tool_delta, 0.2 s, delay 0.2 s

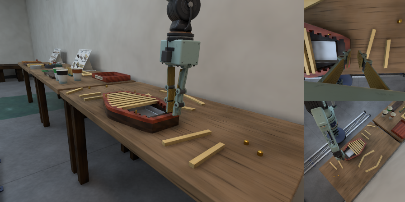R 90 210 623, -1 100 1, 51 1 -86, 28. Camera 307, 1 29 96, 100 -4 0

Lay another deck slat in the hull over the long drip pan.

R513570520498501505500
